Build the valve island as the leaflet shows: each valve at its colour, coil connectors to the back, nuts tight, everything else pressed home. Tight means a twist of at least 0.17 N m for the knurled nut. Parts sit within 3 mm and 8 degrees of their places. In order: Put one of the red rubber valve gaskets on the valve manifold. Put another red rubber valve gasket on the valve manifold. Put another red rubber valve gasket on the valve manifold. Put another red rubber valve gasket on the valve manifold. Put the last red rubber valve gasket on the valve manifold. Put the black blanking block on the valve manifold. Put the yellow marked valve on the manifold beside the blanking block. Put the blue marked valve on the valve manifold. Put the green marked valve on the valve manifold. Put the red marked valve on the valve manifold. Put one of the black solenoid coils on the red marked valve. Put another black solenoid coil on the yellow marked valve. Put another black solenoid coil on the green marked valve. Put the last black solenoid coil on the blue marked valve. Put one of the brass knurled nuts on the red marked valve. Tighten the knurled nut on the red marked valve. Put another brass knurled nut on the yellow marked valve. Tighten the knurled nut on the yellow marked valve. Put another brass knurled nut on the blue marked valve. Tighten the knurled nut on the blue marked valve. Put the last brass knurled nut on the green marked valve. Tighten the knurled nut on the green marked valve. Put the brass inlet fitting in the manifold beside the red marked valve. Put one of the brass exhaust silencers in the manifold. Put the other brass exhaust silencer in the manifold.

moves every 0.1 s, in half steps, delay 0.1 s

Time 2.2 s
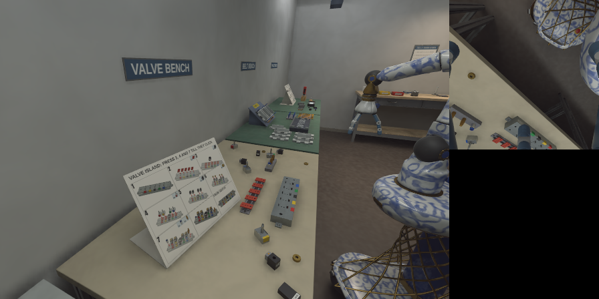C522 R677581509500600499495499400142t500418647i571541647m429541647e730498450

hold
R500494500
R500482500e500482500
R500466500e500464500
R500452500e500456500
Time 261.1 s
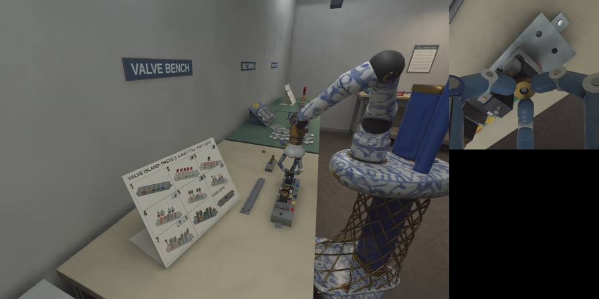C522 R582620467499600501599501484019t500482632i517506632m486510631e627504426

hold
R501508497499504498500
R499508498499526498500
R499508498500546500500
R499508498500536500500
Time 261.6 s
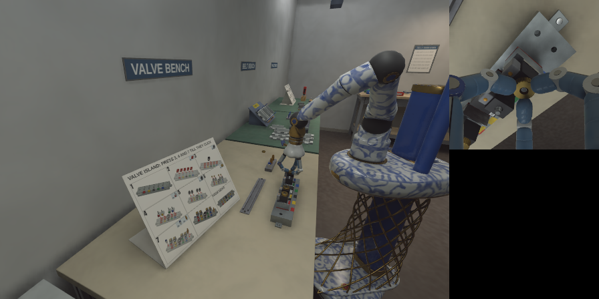C522 R581620467500600501597500476019t500482632i517507632m486509631e627504425

R501508497500516500500
Ri490503497m503493498
Rt500504498i489503496m503492497
Rt500503499i491502497m503495498
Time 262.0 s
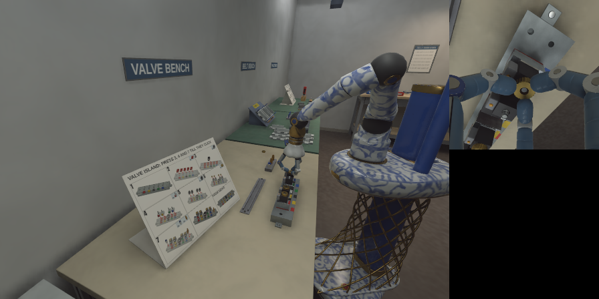C522 R581620467499600501592501461020t500482632i517506632m486509632e627505423

Rt500501499i497501499m501498499
Rt500499500i501500500m500501500
Rt500498500i501501500m499501500
Rt500498501i502501501m498501501
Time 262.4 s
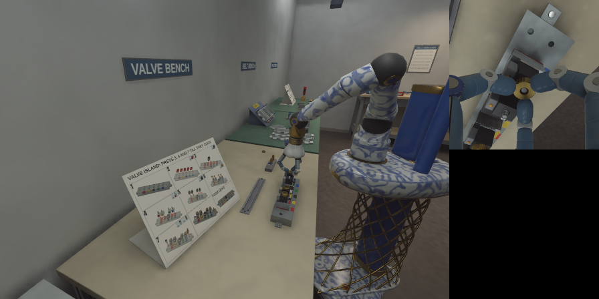C522 R581620467500600501592501461020t500482631i518506631m486510631e627506423

Rt500497501i502502501m497502501
Ri502502500
R500500500t500498500i502502500m498501500
Ri501501500
Ri500502500m498500500
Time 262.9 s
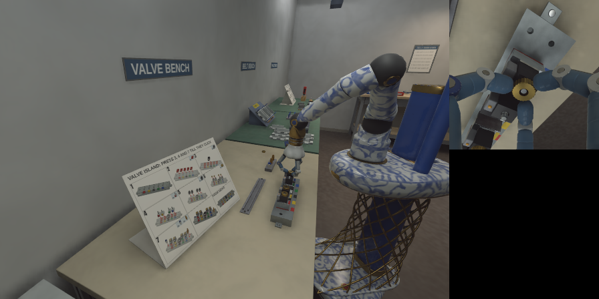C522 R582621466500600501592501461027t500478632i521508632m483512632e627506423

R500498500i499502501m498500501
R500494500i499502501
R500492500t500500501i499502501
R499496503
R500502504
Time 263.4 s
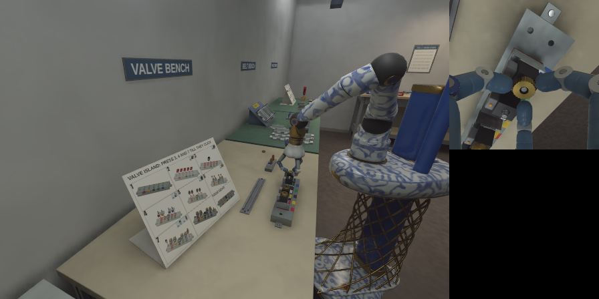C522 R582620466500600501592501460029t500478632i520510633m481511632e627505423

R500504504
R501502502
hold
hold
Rt500503500i497499500m502498500
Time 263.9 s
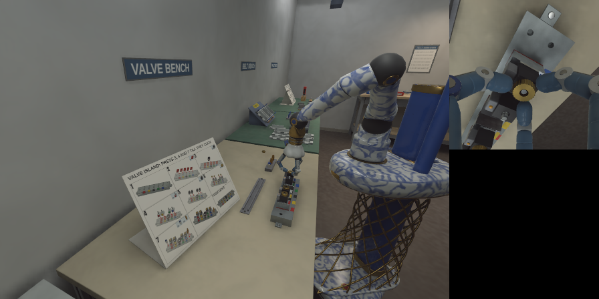C522 R581621467500600501592501461029t500478633i520511633m481511633e627506423

Rt500505500i495497500m504497500
Rt500505500
Rt500504500i495497500m504498500
Rt500503497i494497496m506497496
Rt500512491i483490486m517490486
Rt500514489i481489483m520488483
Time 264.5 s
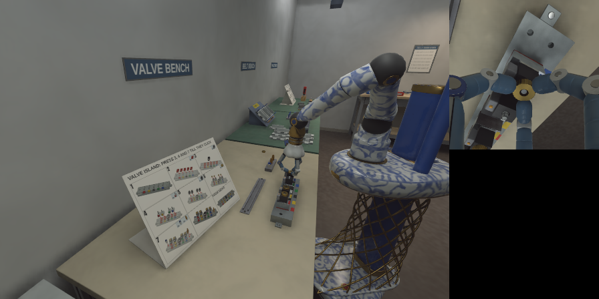C522 R581620467500600501592501461020t500482633i515509633m484509633e627506424

Rt500512492i483490486m518489486
Rm517489487
Rt500511492i484491487m516490487
hold
R500496500t500510493i485491488m515490488
R500494500i485492488
hold
R500494500t500512491i482490485m518489485
Rt500514490i481490483m519488483
Ri480489483m520488483
Rm519488483
R500498500i481490484
R500502500
hold
Rt500513491i482490485m518488484
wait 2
Rt500507496i490495493m510493493
Rt500501500i499500500m501500500
Rt500499500i501500500m499500500
Rt500498500i502501500m498501500
Rt500497500i502501500m498501500
Rt500497500i502502500m498501500
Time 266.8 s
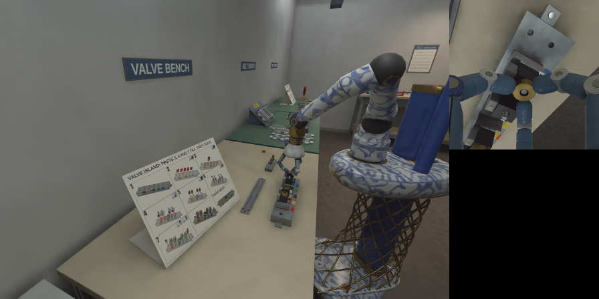C522 R581621467500600501592501461023t500481632i517509632m483510632e627506424

Rt500496500i503502500m497502500
Rm498501500
Ri502501500
Rm499500500
hold
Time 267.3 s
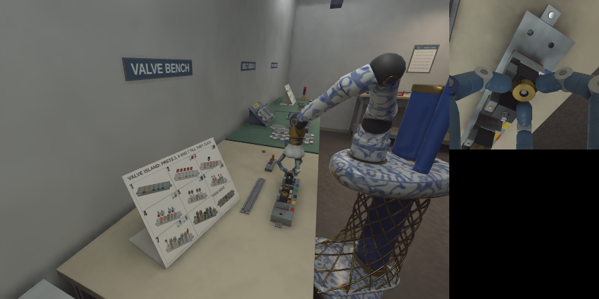C522 R581621467500600501592501460030t500476632i520511633m480512633e627506423

hold
R500496500
R500492500
R500482504500498500500
R500468511500494500500
R497462537500478500500
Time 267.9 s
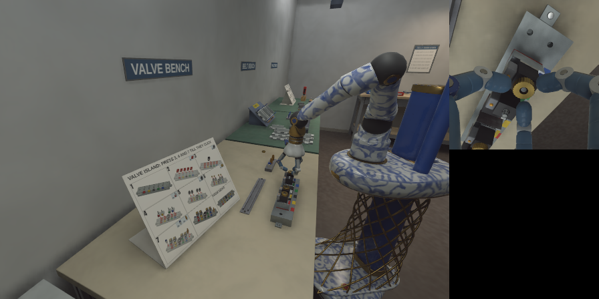C522 R581619467500600501592501461031t500476632i520511633m480512633e628505424

R493464577499458498500
R489472609499436498500
R488484624500416500500e453480590
R489492626500402500500
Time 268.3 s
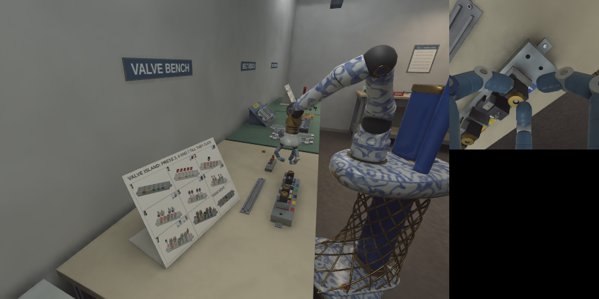C522 R580612482500600500599500490031t500476632i520511633m480511633e624499435

R489500624502394499500
R488506617501392502500
R490510610501392502500
R492512605501392502500
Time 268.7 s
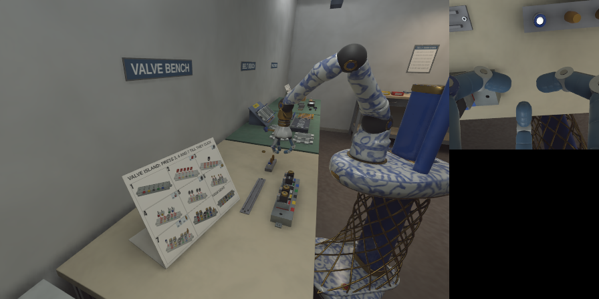C522 R578612508501600500579499561031t500476632i520511633m480511633e614497457

R491516602501392502500
R491520602501390502500
R491524602501392502500
R492528603501392502500
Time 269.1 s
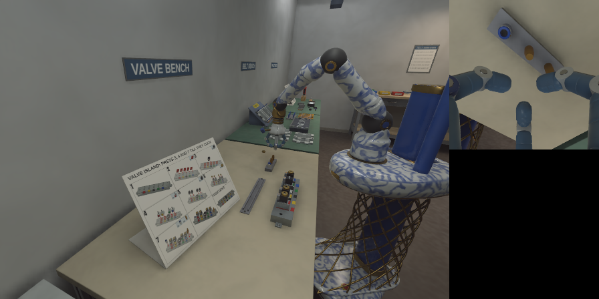C522 R576615530501600500510500600031t500476632i520511633m480511633e609500478

R492532605500392500500
R490540610503392501500
R489546615501394502500e494560598
R491550612501402502500
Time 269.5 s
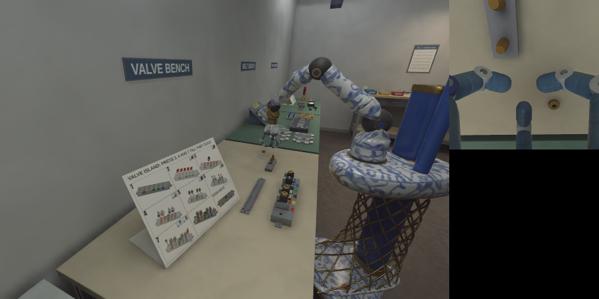C522 R573623553501600500435501576031t500476632i520511633m480511633e607508500

R489554609501416502500
R492548593501438502500
R494538570501460502500
R496524542503478501500
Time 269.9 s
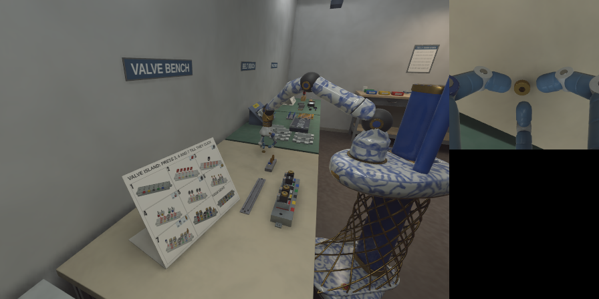C522 R571634575502600499403502524031t500476632i520511633m480511633e607525520

R497510516
hold
R499498498501500502500
hold
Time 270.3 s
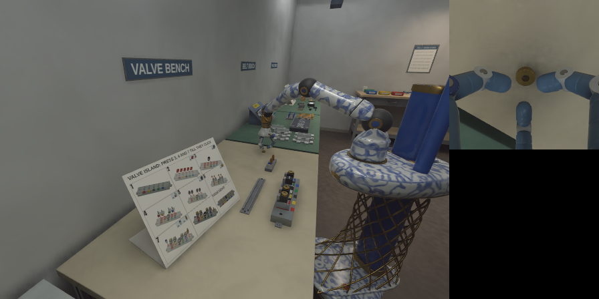C522 R571637581501600500401501514031t500476632i520511633m480511633e608530524

hold
R497508499t500498500i502501500m498501500
R496516500
R496522501
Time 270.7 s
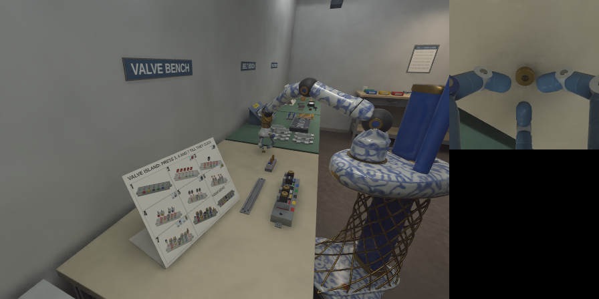C522 R571637581501600500401501514031t500476632i520512633m480512633e608530524

R498526501i501501500m499501500
R500522500
R502516499
R502508499
